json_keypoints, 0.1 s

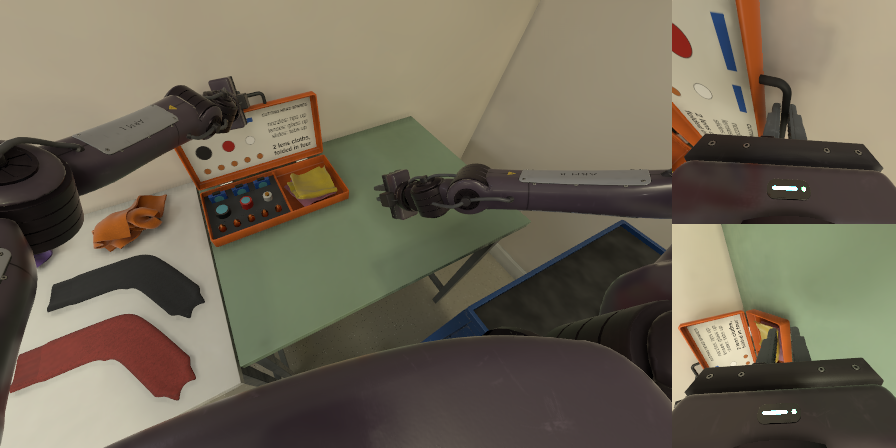R 552 -270 112, 73 13 -67, -66 -12 -74, 20. L 869 50 261, 92 -14 -36, 37 6 93, 10. Base. Head -16 54. Camera 127 -22 639, 56 -16 -82, -27 -96 0
{"right": {"points": [464.9, -286.1, 193.1, 565.3, -267.6, 127.2, 539.1, -272.3, 97.8]}, "left": {"points": [757.9, 67.1, 303.6, 874.1, 50.9, 274.4, 863.1, 49.2, 246.7]}, "base": [0.0, 0.0, 0.000], "head": [-0.278, 0.949]}

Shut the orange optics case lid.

{"right": {"points": [465.0, -286.1, 193.1, 565.5, -267.6, 127.1, 539.2, -272.3, 97.7]}, "left": {"points": [746.8, 65.1, 305.4, 862.7, 48.6, 275.1, 852.1, 46.7, 248.9]}, "head": [-0.280, 0.949]}
